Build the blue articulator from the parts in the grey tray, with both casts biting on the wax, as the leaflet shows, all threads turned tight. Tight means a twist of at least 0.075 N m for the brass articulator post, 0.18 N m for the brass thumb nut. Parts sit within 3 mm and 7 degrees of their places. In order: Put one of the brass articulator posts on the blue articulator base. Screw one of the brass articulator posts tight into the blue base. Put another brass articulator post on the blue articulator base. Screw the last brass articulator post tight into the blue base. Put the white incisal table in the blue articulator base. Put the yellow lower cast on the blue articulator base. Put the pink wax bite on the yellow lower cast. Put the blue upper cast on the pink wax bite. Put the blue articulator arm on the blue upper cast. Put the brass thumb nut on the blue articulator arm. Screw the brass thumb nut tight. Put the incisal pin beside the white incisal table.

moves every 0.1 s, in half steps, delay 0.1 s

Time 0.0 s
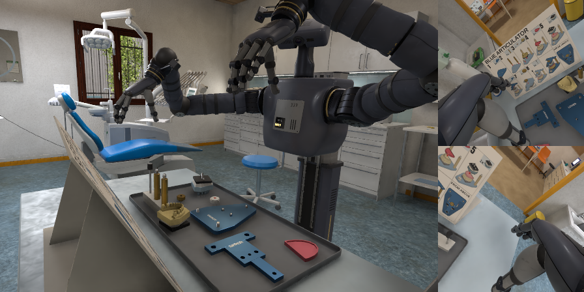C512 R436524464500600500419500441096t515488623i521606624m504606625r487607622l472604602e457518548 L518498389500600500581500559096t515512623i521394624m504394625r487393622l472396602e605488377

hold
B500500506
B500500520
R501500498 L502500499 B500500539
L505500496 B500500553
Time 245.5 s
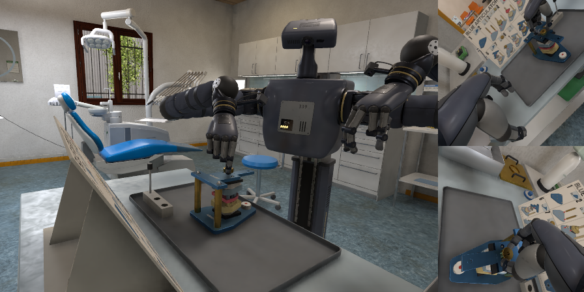C512 R507547415500600499497499400009t516529624i516563625m507544570r491540563l479539557e457517500 L580526393501600500593500536068t515495625i524412625m506412626r490460566l478461559e677507404

Rm500500497r499500497l500500498
hold
Rm500500497r500500497l500500498
hold
Rm500500497r500501498l500501498
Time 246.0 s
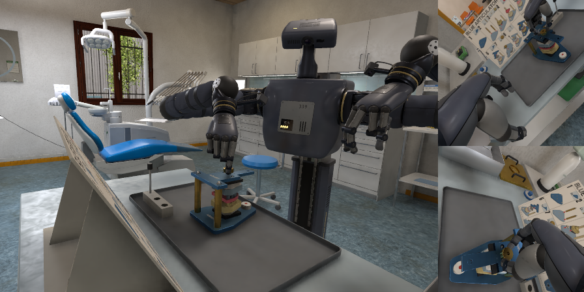C512 R507547415500600499497499400009t516529624i516563625m507544566r490540559l479540554e457517500 L580526393501600500593500536068t515495625i524412625m506412626r490460566l478461559e677507404

hold
hold
Rm500501498r500501499l500501499
hold
hold
Rr499501499l500501499
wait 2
Rt501514496i502487496m500500501r500500501l500500501
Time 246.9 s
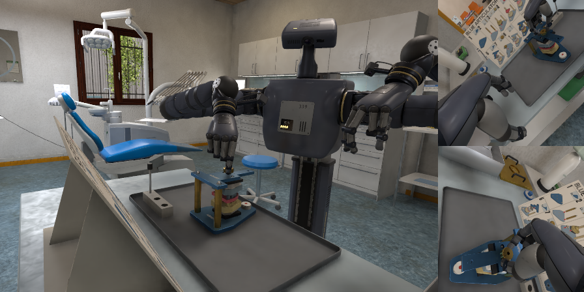C512 R507547415500600499497499400010t515529624i516564625m507545563r490542557l478542552e457517500 L580526393500600500593500536068t515495625i524412625m506412626r490460566l478461559e677507404

Rt500499500i500501500m500500502r500499502l500499502
Rt499495500i500505500m500500503r500499503
Rt495496500i505504500l501499502
Rt489500500i510500500m500500502r500500502
Rt486505500i514495500m500500502r500500502l501500502
Rt488507500i511493500
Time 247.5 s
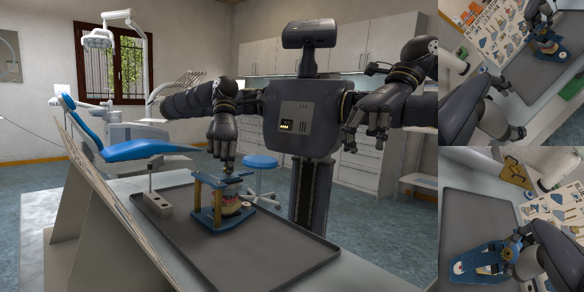C512 R507547415500600499497499400016t510526624i521568625m507545566r490541559l478541554e457517500 L580526393500600500593500536068t515495625i524412625m506412626r490460566l478461559e677507404

Rt497510500i504491499m500500502r500500502
Rt507514499i496487497
Rt513517497i491483494l500500501
Rt515511498i492486495
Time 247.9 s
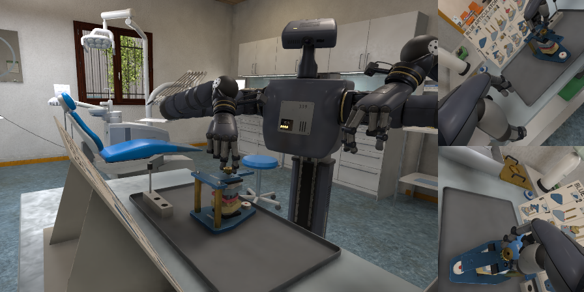C512 R507547415500600499497499400001t502536624i530558625m507545568r490541562l478541555e457517500 L580526393500600500593500536068t515495625i524412625m506412626r490460566l478461559e677507404

hold
Rt514511498i493487495m500500501
Rt514512496i493486494r500500501
Rt515514495
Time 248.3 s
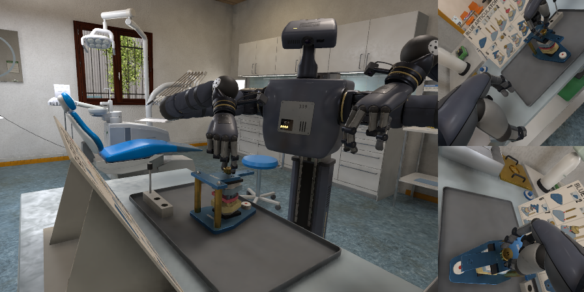C512 R507547415500600499497499400003t505534625i527559626m507545568r490541562l478541556e457517500 L580526393500600500593500536068t515495625i524412625m506412626r490460566l478461559e677507404

Rt515516494i494485493
hold
Rt513519493i496483493
hold
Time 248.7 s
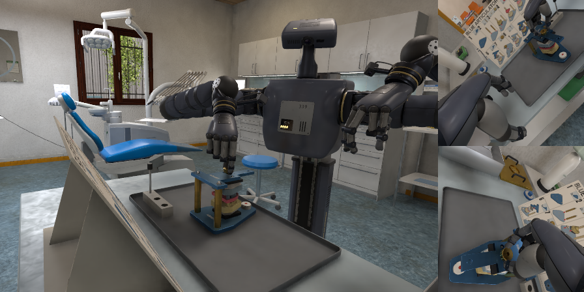C512 R507547415500600499497499400010t511529625i519563626m507545569r490541563l478541556e457517500 L580526393501600500593500536068t515495625i524412625m506412626r490460566l478461559e677507404

Rt504500499i497501500
Rt502497500i498504500
Rt501496500i498505500
Rt499497500i502503500
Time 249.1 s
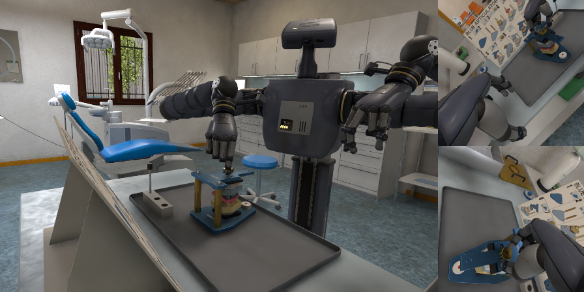C512 R507547415500600499497499400014t516527624i515566626m507545569r490541563l478541556e457517500 L580526393501600500593500536068t515495625i524412625m506412626r490460566l478461559e677507404

Rt492500500i508500500
Rt486504500i514496500
Rt485508500i514493500
Rt492509499i508492499
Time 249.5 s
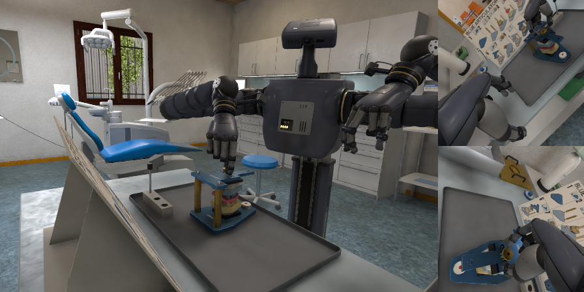C512 R507547415500600499497499400013t506527625i526566626m507545569r490541563l478541556e457517500 L580526393501600500593500536068t515495625i524412625m506412626r490460566l478461559e677507404

Rt502512499i498489498
Rt511516498i492484495
Rt513516497i491483494
Rt515511498i493487495
